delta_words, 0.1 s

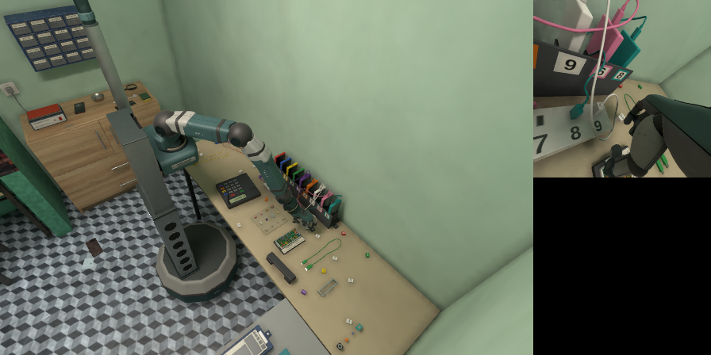R 205 1194 796, 0 100 0, 95 0 -33, 27, tips 16 18 106, 16 76 108, 6 44 74. Base. Camera 1249, 1 73 69, 100 -1 0

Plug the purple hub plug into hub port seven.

R left 11 up 31 away 1 tipaway 0 open 1t500500500i501500500m500500500 B500500500
